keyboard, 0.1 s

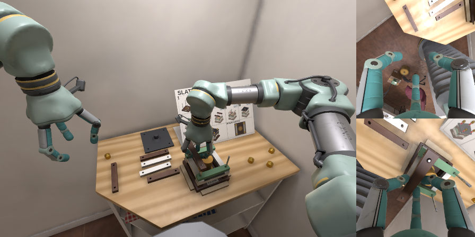R 70 457 380, 0 100 -1, 94 0 35, 25, tips 0 -23 147, 16 11 145, -15 11 146. L -256 287 270, 0 100 0, 93 0 36, 63, tips 0 40 147, 35 -20 147, -34 -20 147. Base. Camera 602, 0 61 79, 100 0 0

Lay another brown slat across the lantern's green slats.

R> f9 k1 j1 x15
